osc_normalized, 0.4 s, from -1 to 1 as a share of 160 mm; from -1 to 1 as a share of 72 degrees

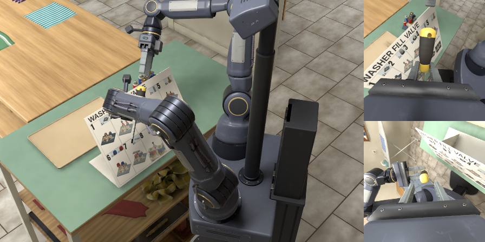R 392 -154 388, 0 72 -69, -1 -69 -72, 52. L 393 -48 294, -1 -67 -74, -100 1 0, 26. Base. Camera -93 1092 1383, 20 -70 -68, -97 -25 -2

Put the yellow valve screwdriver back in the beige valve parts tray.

[0.001, -0.134, 0.127, 0.000, 0.000, 0.000, 0.06, 0.000, -0.002, 0.000, 0.000, 0.000, 0.000, 1.00, 0.000, 0.000, 0.000]
